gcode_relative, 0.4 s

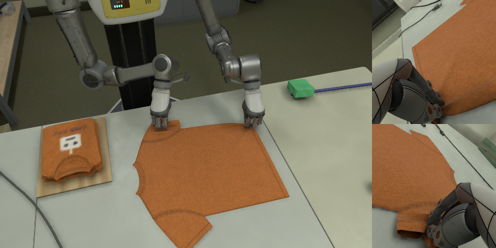R 449 14 16, 3 -1 -100, 86 -50 3, 0, tips 19 51 131, 24 63 135, 5 58 134, -11 56 131. L 557 326 17, 3 0 -100, -100 9 -3, 0, tips 17 -42 135, 25 -54 136, 6 -52 134, -11 -51 131. Base. Camera 1171 -142 905, -60 21 -77, 32 95 0

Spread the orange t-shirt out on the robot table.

T1 G91 G1 X0.8 Y-0.1 Z3.4
T2 G91 G1 X0.8 Y0.5 Z2.3
